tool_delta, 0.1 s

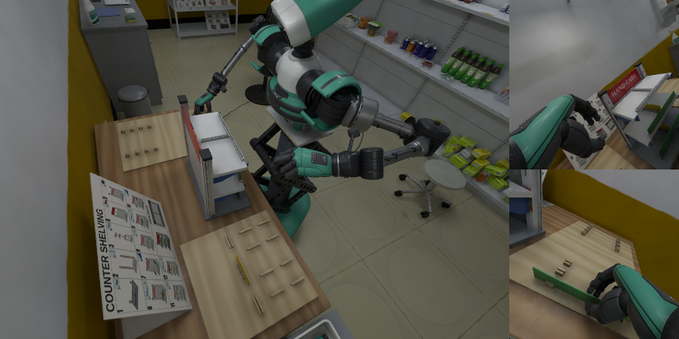R -207 805 1059, 3 96 -28, -90 -9 -43, 13, tips 15 33 124, 24 61 125, 6 61 125, -10 40 66, -21 39 59. L 123 484 430, -49 85 21, 86 51 -5, 28, tips 15 -25 125, 24 -68 126, 6 -69 126, -10 -40 66, -21 -39 60. Base. Camera 1582, 7 75 66, 100 -9 0

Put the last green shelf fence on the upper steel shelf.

R500500500500500500491t500505500i500494500m501495500r500500500l500500500 L500500500500500500501t500500500r500499499l500500500
